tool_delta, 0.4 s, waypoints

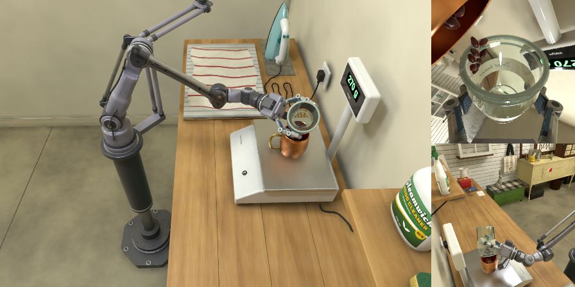R 264 662 674, 65 -23 -73, 45 -65 61, 86. Camera 952, 0 75 66, 100 0 0

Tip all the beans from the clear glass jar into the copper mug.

R504513494491496485484
